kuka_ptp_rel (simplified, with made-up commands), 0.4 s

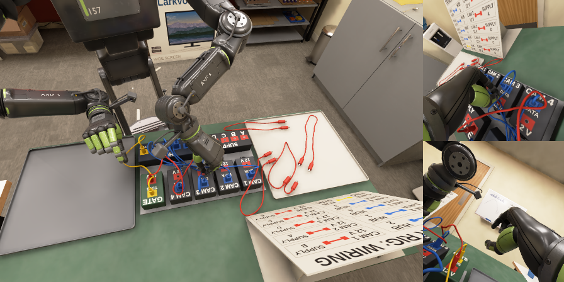R joints 65 39 -116 118 -46 -94 117, 497 -119 174, 87 6 -49, 50 -4 87, 19, tips 15 23 124, 15 70 125, 6 44 75, -10 40 66, -22 39 59. L joints 73 14 -92 75 41 -87 110, 585 78 85, 2 -6 -100, -74 -67 3, 0, tips 15 -39 124, 17 -51 125, 6 -44 68, -10 -42 61, -22 -40 55. Torso joints 431. Base. Camera 812 -51 625, -48 29 -82, 46 89 5

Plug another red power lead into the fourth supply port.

R: PTP_REL {A1 -0.01, A2 -0.03, A3 0.00, A4 -0.05, A5 0.01, A6 0.01, A7 0.01}
R: GRIP(18.9)
L: PTP_REL {A1 -1.29, A2 0.20, A3 -2.26, A4 0.81, A5 -0.70, A6 1.29, A7 2.59}
L: SET_thumb({thumb_x 2.5, thumb_y -20.2, thumb_z -10.6})
L: SET_index({index_x 4.4, index_y 23.0, index_z -12.8})
L: SET_middle({middle_x 0.0, middle_y 0.0, middle_z -0.9})
L: SET_little({little_x 0.8, little_y 0.1, little_z -1.1})
